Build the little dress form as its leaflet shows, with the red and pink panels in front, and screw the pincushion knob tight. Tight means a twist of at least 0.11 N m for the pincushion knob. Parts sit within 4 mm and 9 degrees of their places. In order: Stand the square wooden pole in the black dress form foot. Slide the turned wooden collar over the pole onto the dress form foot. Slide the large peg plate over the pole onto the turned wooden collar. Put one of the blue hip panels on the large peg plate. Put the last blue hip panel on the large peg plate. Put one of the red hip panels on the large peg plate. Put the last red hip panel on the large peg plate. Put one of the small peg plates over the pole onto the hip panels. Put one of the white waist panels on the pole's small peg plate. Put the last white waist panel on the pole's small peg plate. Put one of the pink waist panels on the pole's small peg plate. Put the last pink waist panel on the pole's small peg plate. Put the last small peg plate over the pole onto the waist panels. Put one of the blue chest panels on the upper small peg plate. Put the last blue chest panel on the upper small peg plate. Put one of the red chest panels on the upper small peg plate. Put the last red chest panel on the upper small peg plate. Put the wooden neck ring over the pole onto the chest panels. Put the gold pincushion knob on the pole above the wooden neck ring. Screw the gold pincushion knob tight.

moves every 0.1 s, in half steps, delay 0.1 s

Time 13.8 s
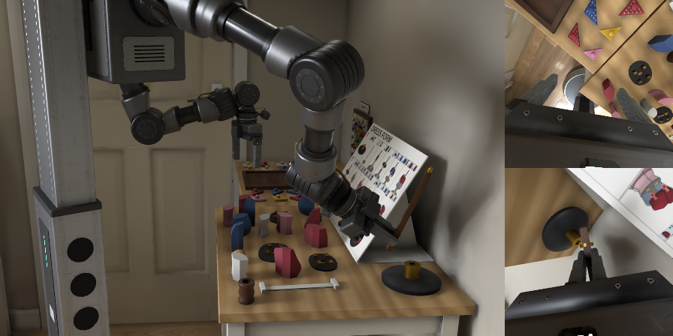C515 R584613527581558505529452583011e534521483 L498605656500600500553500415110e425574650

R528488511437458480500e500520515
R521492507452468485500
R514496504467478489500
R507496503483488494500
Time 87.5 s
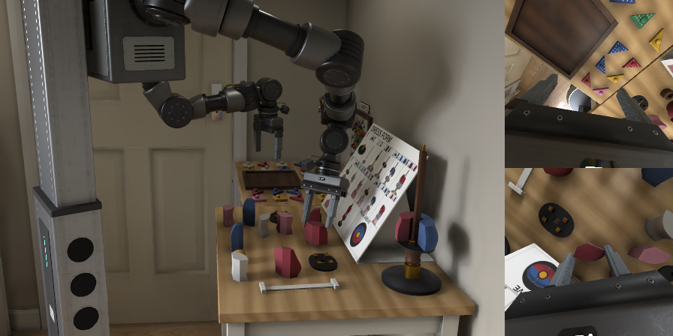C515 R545623573480593471417500556056e551517550 L515605685500600500553500415110e443564661

R521446439501574474500
R524454434502584472500
R526460433502586472500e500468384
R527460436502586472500e493466389
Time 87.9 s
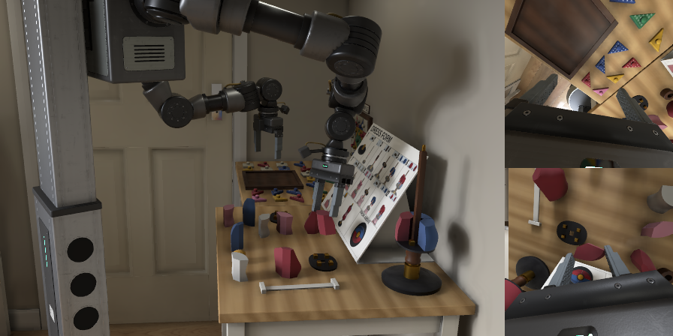C515 R549611561485597481459512591056e554508523 L515605685500600500553500415110e443564661

R527460436504588473500e486470392
R526460433505588476500e477472391
R525460430507588479500e470472392
R527458431511588481500e464470396
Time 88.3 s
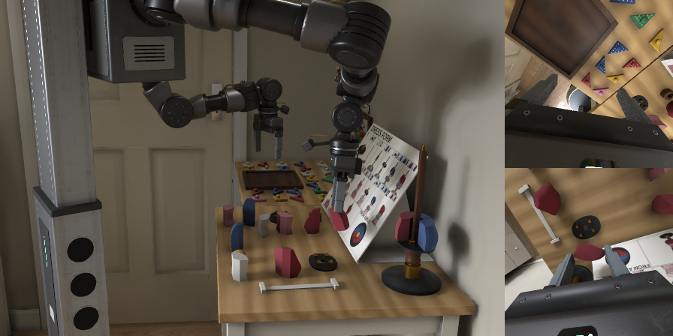C515 R554604549493599489514512598056e551503506 L515605685500600500553500415110e443564661

R526458433512588483500
R526458433514590484500
R525460435516590485500
R526458433517590488500
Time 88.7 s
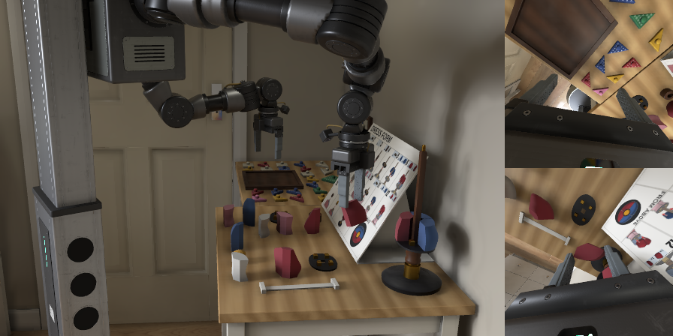C515 R560594534504600500575497566056e540496480 L515605685500600500553500415110e443564661

R526458433518588489500
R528458434522588490500
R532464440523588493500
R539472449526586496500
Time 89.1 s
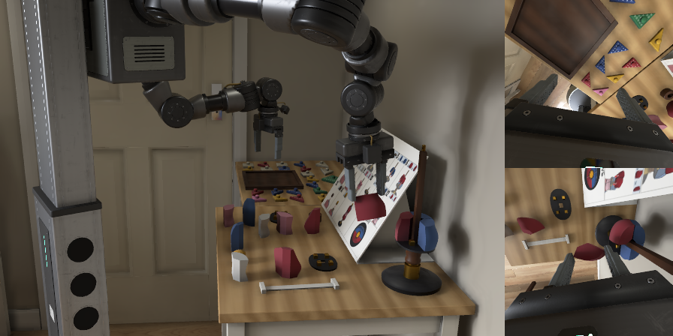C515 R565587522513599507598486516056e530492468 L515605685500600500553500415110e443564661

R553486467529586498500
R565498483532584502500
R569510499530576503500
R566514506526568501500
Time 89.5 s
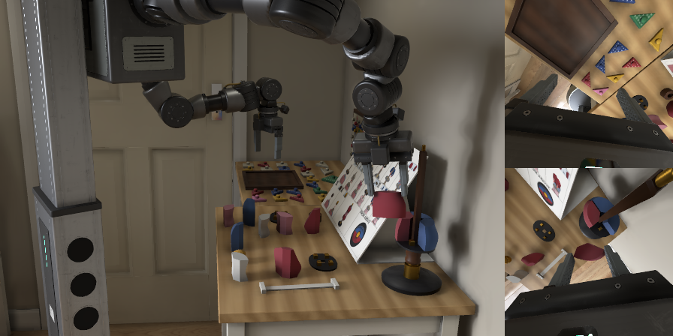C515 R574584514521596517588489455056e523490462 L515605685500600500553500415110e443564661

R548512506520550500500
R531506503513532500500
R516502503507518499500
R508502502504510500500
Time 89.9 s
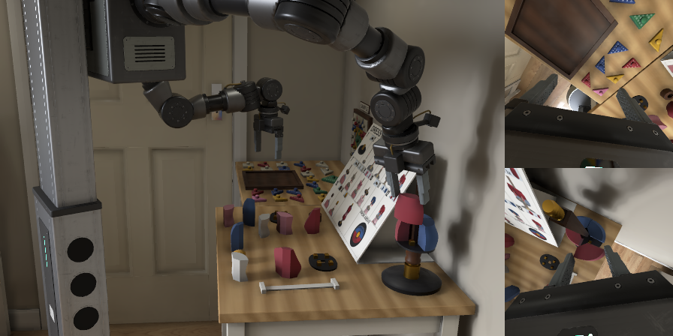C515 R585586515527594522566498425056e525491463 L516605685500600500553500415110e443564661

hold
hold
hold
hold
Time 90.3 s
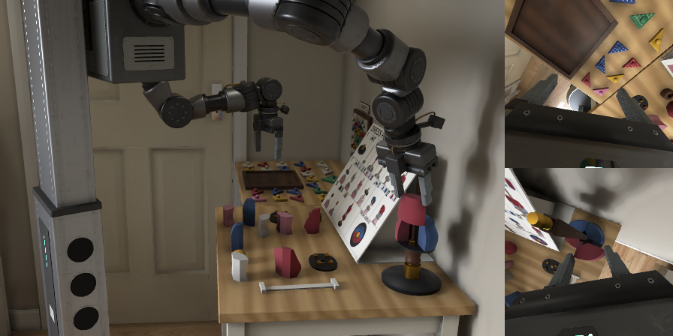C515 R586586515528593522562500422056e526492464 L515605685500600500553500415110e443564661

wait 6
R501510503
R503524503500502500500
R506540507499504497500
R506546507500504496500e517512516
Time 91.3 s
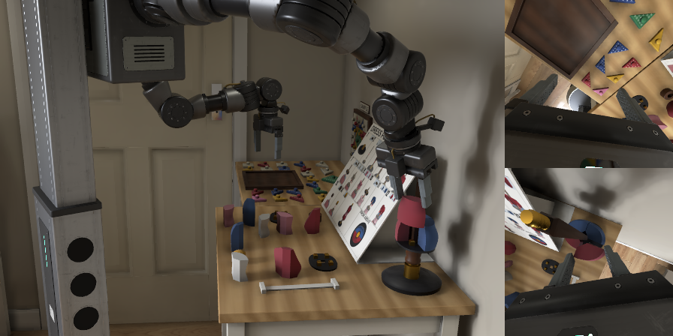C515 R587589516528593522562500421056e527493465 L515605685500600500553500415110e443564661

R506540507500504496500
R505526504
R499518502
R499512502
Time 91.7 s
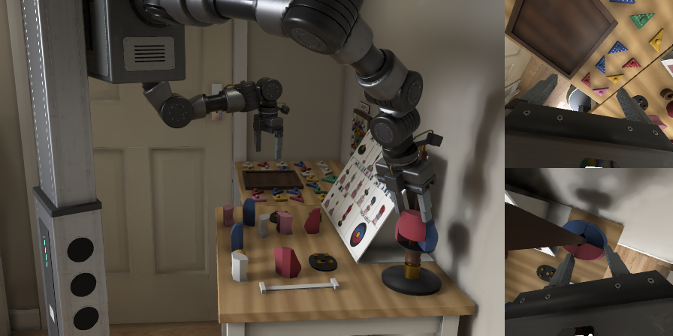C515 R588597517531593521560498420056e530495468 L515605685500600500553500415110e443564661

R500508500
R500508500
R498510499
R498508499
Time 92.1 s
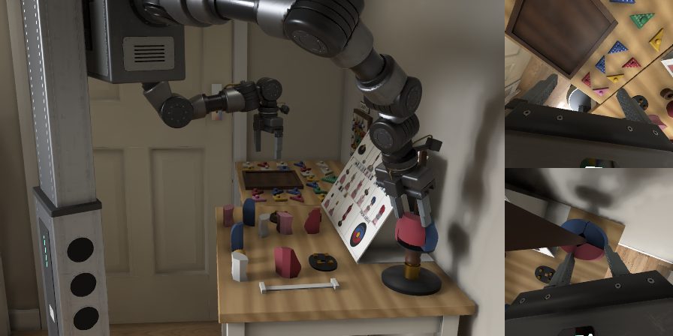C515 R588599517531593521560498420056e530496468 L515605685500600500553500415110e443564661

R500504500
hold
R499500502
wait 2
R500500500500500500514
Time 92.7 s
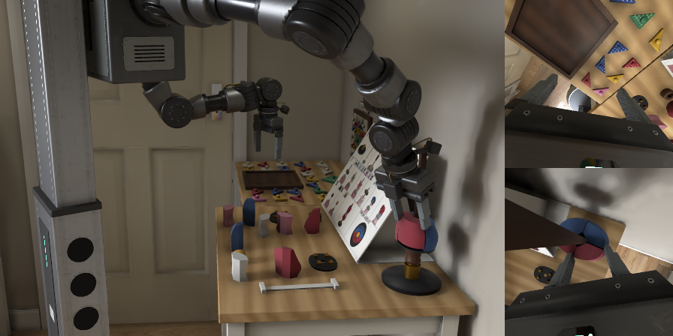C515 R588600517531593521560498420056e530497469 L515605685500600500553500415110e443564661

R500500500500500500510
hold
hold
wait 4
R495484498
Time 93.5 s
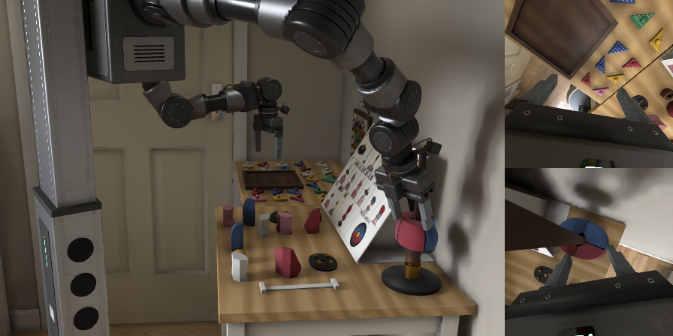C515 R588600517531593521560498420066e530497469 L515605685500600500553500415110e443564661

R486470496500498500500
R460466506499482502500
R435476521498464504500
R421510532498450505500
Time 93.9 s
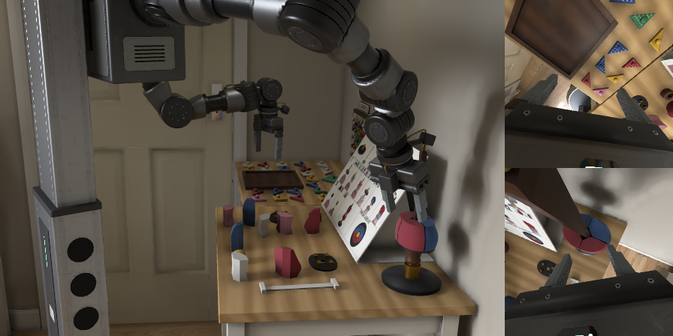C515 R583595517529593523566498425066e528494466 L515605685500600500553500415110e443564661

R420546540498442504500
R422570541501438503500
R424574542504438502500
R422574541505438502500
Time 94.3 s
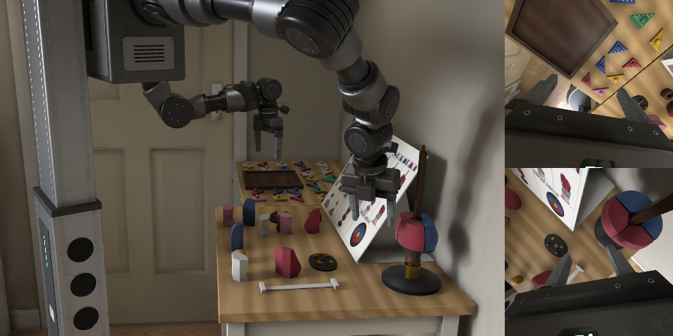C515 R567604525515594532590500457066e527496466 L515605685500600500553500415110e443564661

R422570541508440502500
R429564536509444500500
R440554530508454497500e516530527
R460538521506468496500
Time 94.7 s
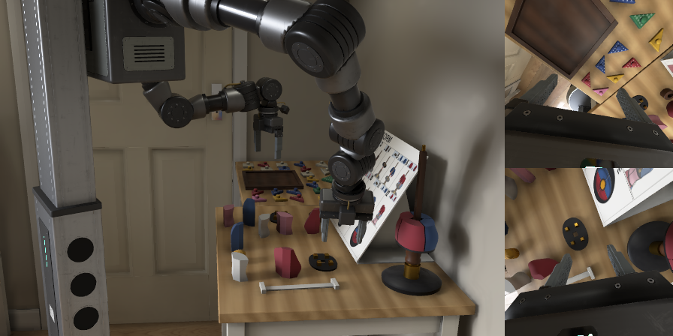C515 R552618533500592539600501496066e531504471 L515605685500600500553500415110e443564661

R474522514505480498500
R486512507502490501500
R492506503502494501500
hold
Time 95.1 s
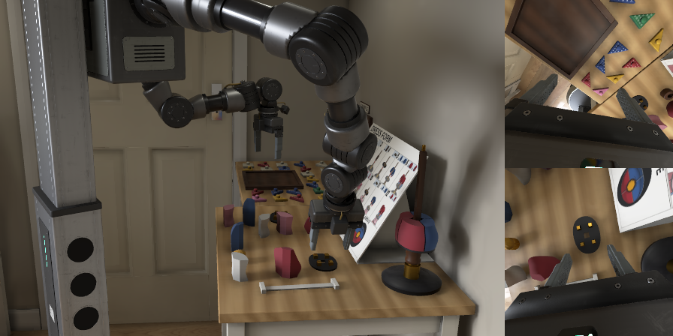C515 R547623536496591542600500509066e533507475 L515605685500600500553500415110e443564661

hold
hold
hold
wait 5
R496516509498500499490
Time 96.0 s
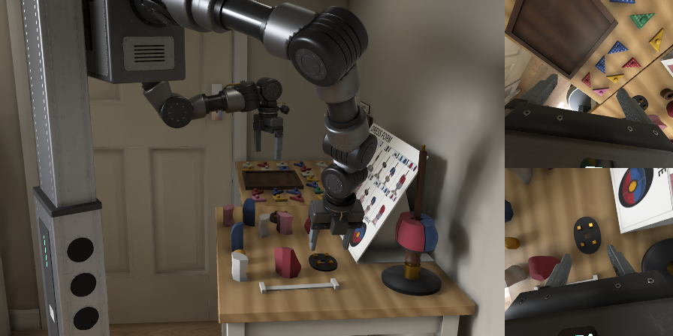C515 R547623536495591542599500510066e533508475 L515605685500600500553500415110e443564661

R494534517498502499500
R495550526
R498552523
R499544522
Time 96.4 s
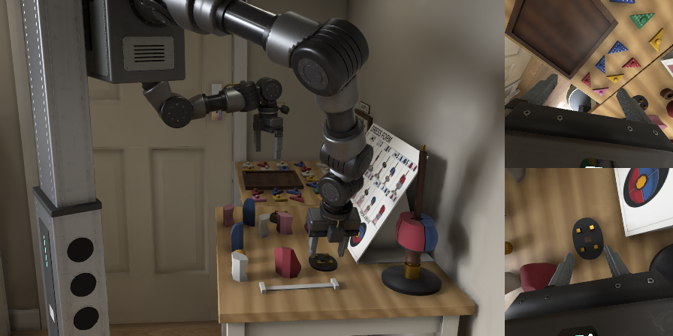C515 R546630540496591542600500510056e534512479 L515605685500600500553500415110e443564661

R499530513
R497514507
hold
R499500502
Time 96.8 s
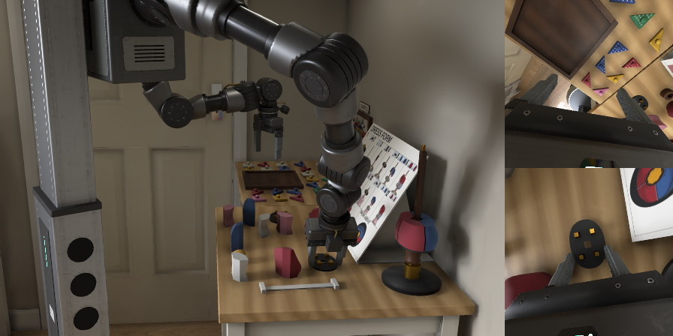C515 R546635542496591542600500509056e536518483 L515605685500600500553500415110e443564661

hold
hold
R500500500500500500474
hold
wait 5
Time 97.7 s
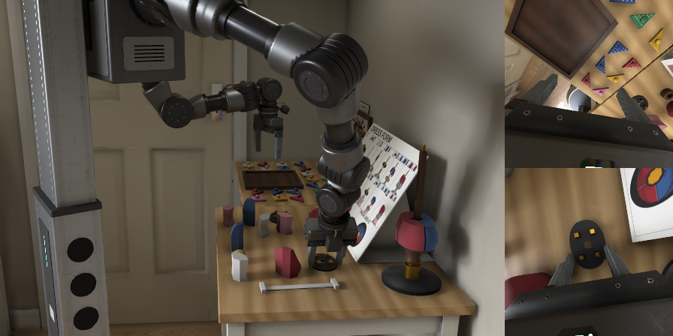C515 R546635542496591542600500509054e535518483 L515605685500600500553500415110e443564661

hold
hold
hold
hold
R500500500500500500490
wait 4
R500482500
R503462499
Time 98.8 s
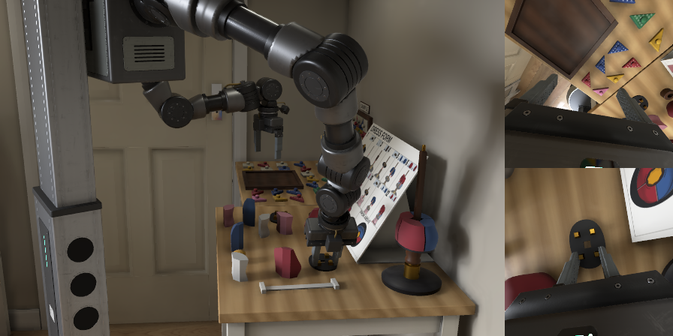C515 R546635542496591542600500509037e535518483 L515605685500600500553500415110e443564661

R511430496
R516408494
R524394491
R529392489e487432461
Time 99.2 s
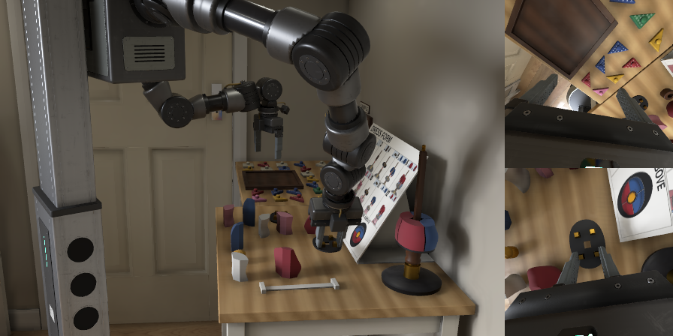C515 R548620541497591542600500509037e534510478 L515605685500600500553500415110e443564661

R530394487
R531392490502502501500
R529392489
R532390488
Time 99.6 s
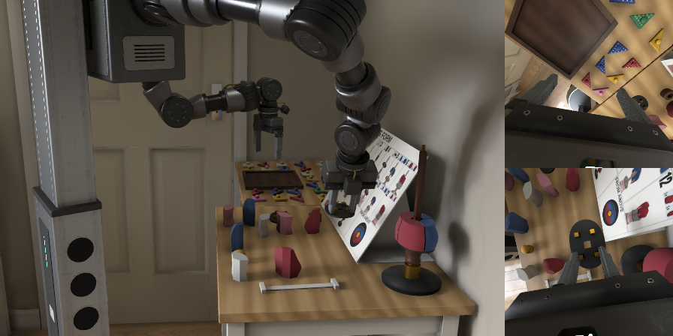C515 R555599539497591542600499508037e531497470 L515605685500600500553500415110e443564661

R532390488
R532392488499500502500
R531394490
R534390489499502502500
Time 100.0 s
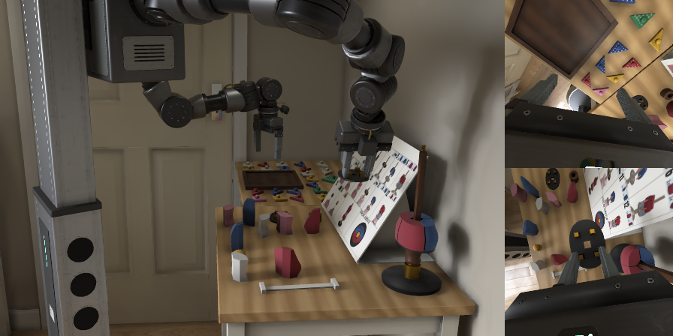C515 R561577536497591542600500508037e526490464 L515605685500600500553500415110e443564661

R534392487
R542398484
R564430476500500500500
R587460469
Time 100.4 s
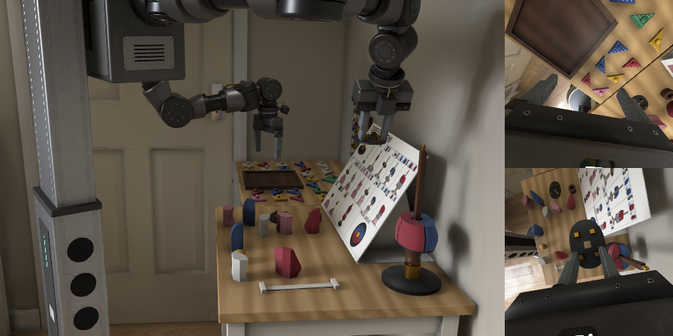C515 R568556533497591542600500507037e525486463 L515605685500600500553500415110e443564661

R592488467
R584500470e539492540
R561504477498502499500
R540500485
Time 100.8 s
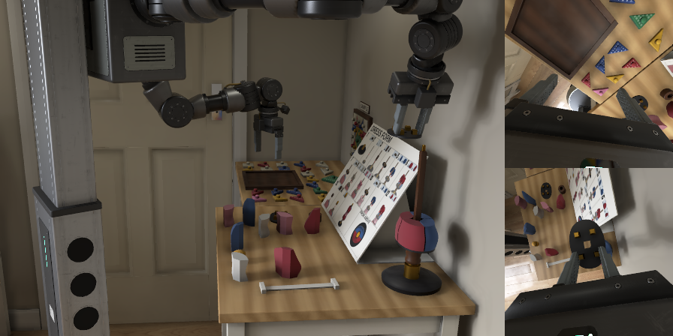C515 R585553526496590542600501507037e532485469 L516605685500600500553500415110e443564661

R520500494
R511500496
R505502498
R503502499
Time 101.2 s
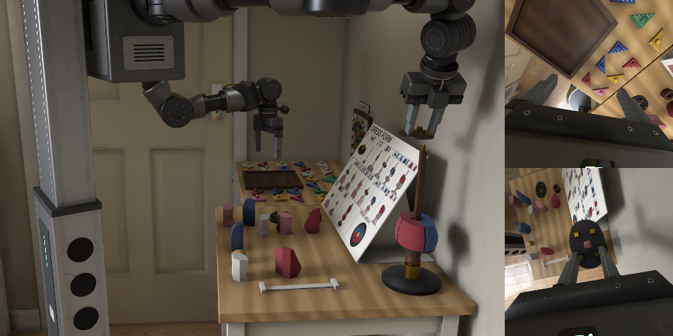C515 R589553524497591542600500506037e535484473 L515605685500600500553500415110e443564661

hold
hold
hold
hold
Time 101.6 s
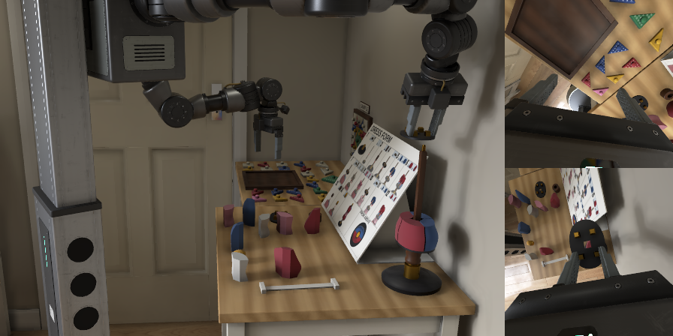C515 R590553524497591542600500506037e535484473 L515605685500600500553500415110e443564661

hold
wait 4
R505502489500498500500
R509508476
R511510470500498500500
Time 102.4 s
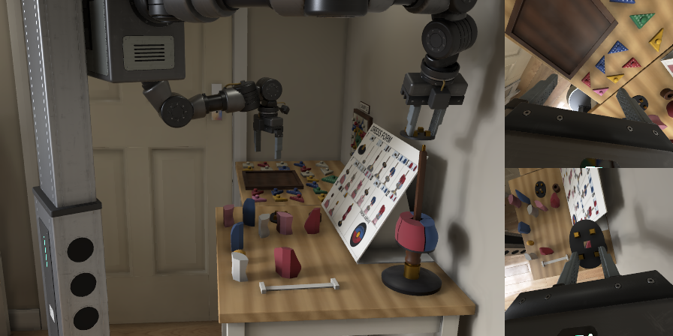C515 R590553524497591542600500507037e535484473 L515605685500600500553500415110e443564661

R510510474501498498500
R506510487
R502514496
R500516500
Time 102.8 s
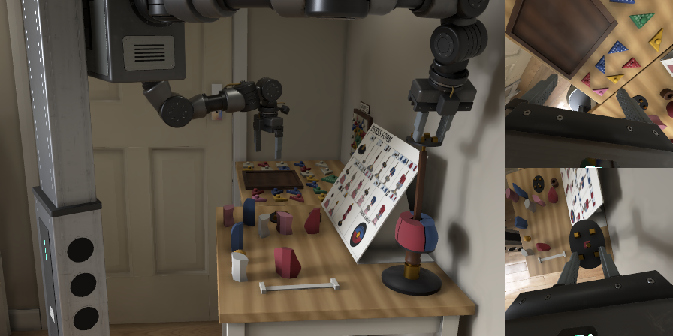C515 R592556519497591542600499508037e535485473 L515605685500600500553500415110e443564661

R500518500
R500516500
R500514500
R500512500
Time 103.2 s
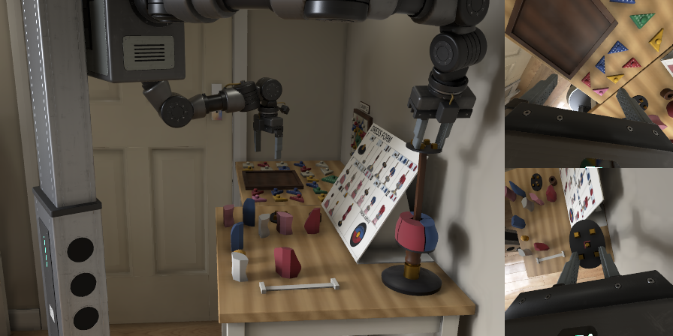C515 R592559519497591542600499508037e536486474 L515605685500600500553500415110e443564661

R500510500
hold
hold
hold
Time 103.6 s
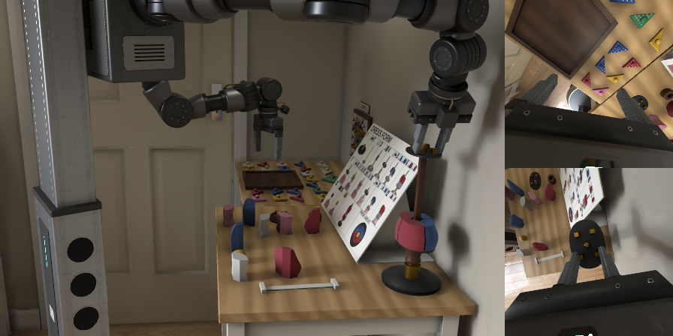C515 R592561519497591542600499508037e536486474 L515605685500600500553500415110e443564661

R498516499
R497536501
R499564502
R500584500
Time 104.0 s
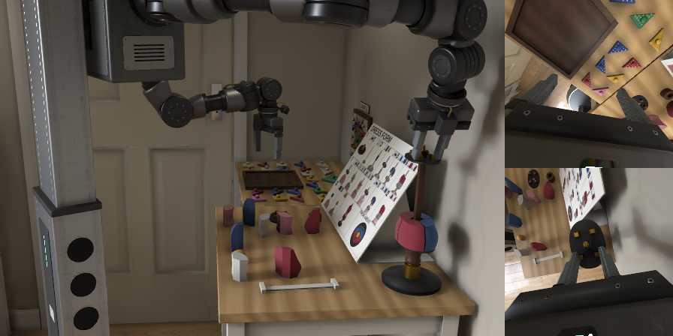C515 R592566519497591542600499508037e536488474 L515605685500600500553500415110e443564661

R500598500
R500598500500502500500
R500592500
R498580499
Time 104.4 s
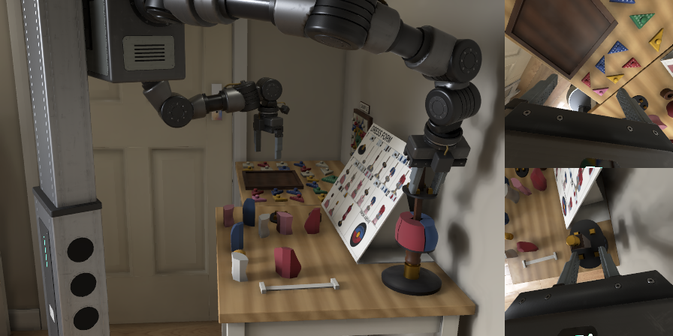C515 R592588519497591542600500508037e538497479 L515605685500600500553500415110e443564661

R498556499e507520514
R500536500
R500520500
R499516502
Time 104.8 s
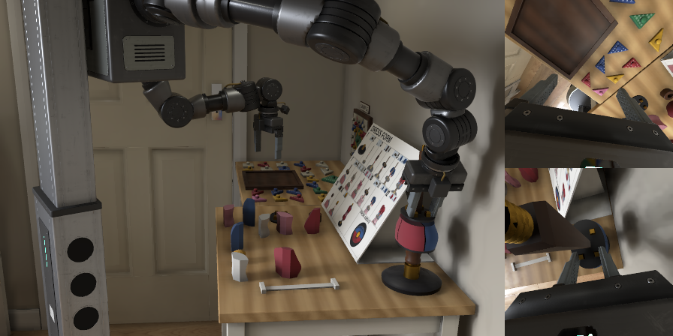C515 R592596519497591542600500507037e540500481 L515605685500600500553500415110e443564661

hold
R500504500
hold
hold
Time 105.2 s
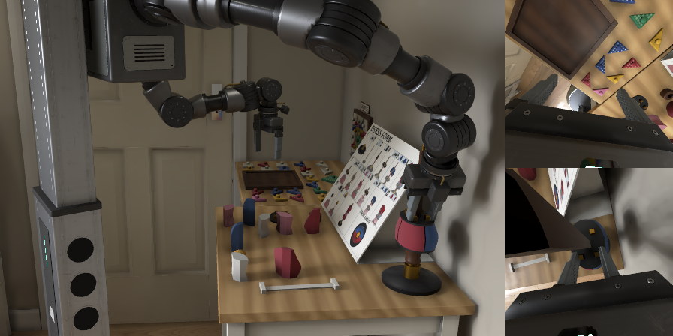C515 R592598519497591542600500507037e540501482 L515605685500600500553500415110e443564661

hold
R500498500500500500515
R500498500500500500510
hold
R498500499
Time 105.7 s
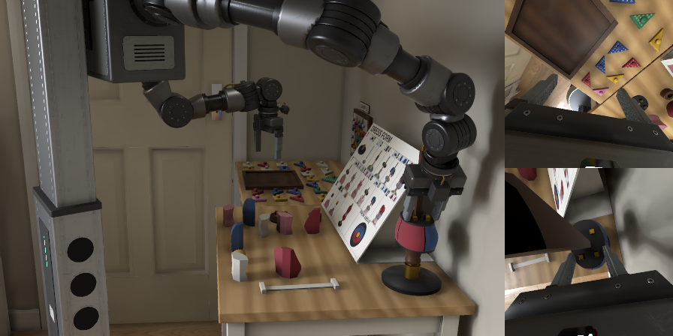C515 R592598519497591542600500507048e540501482 L515605685500600500553500415110e443564661

hold
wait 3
R501484494500500500503
R495472487498500499500
R466472482494500499500
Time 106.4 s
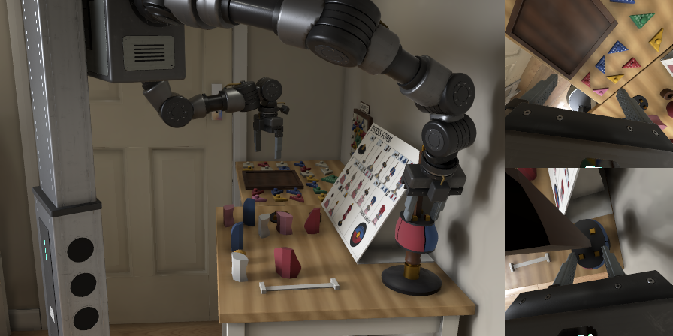C515 R592596518497591542600500507050e539499480 L515605685500600500553500415110e443564661

R431486484487500499500
R405504487481498498500
R393518493479498497500
R390528500479498497500
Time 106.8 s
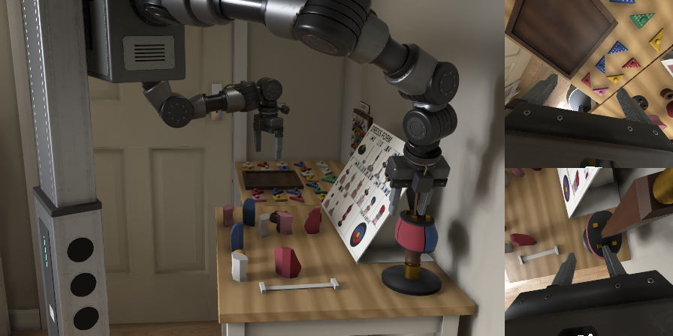C515 R578595515498595532600499508050e530495469 L515605685500600500553500415110e443564661

R389532507478498499500
R391532512478498499500
R392534514478498499500
R395534518479498497500
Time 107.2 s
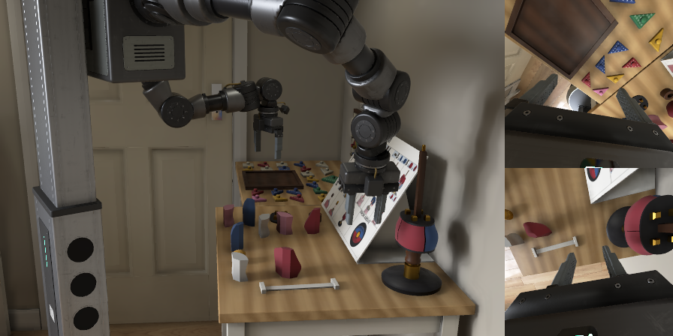C515 R558600516500598520600499509050e527495465 L515605685500600500553500415110e443564661

R394536520478496499500
R394534520478496499500e527530532
R394534520478498499500
R396534521478498499500
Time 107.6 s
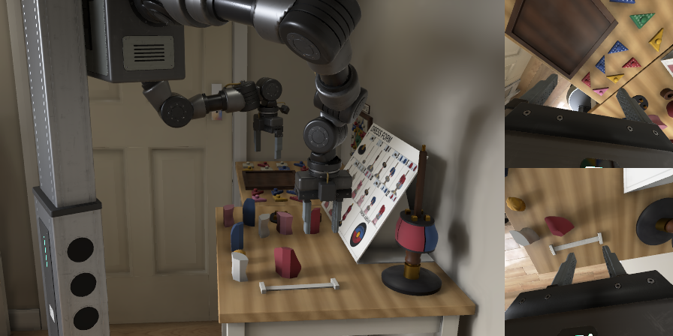C515 R537607520501600505599499511050e529499468 L515605685500600500553500415110e443564661

R393536522478498499500
R394534520478498499500
R395532518478498499500
R404530518478498499500
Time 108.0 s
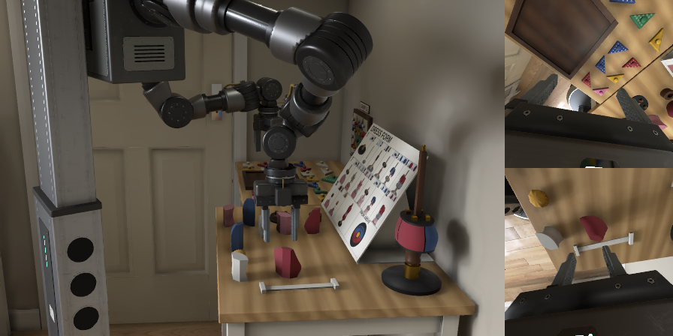C515 R513615524502599488599499513050e539517488 L515605685500600500553500415110e443564661

R417526517483498499500e528582645
R440520512487498499500e520556624
R464512508492500498500e511534591
R479506502494500499500e505518557
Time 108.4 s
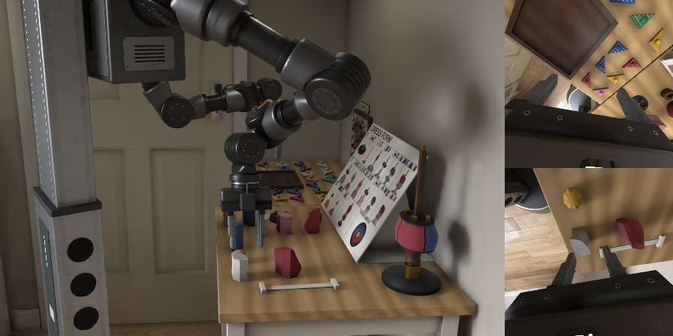C515 R499619527503598479599500514050e543528508 L515605685500600500553500415110e443564661

R489504499e505506537
hold
hold
hold
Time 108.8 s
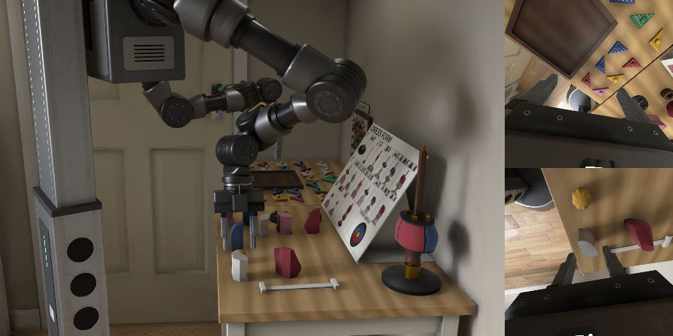C515 R496620528504597477599499514050e544530517 L515605685500600500553500415110e443564661

R500516496
R500534491
R501538489
R502530492
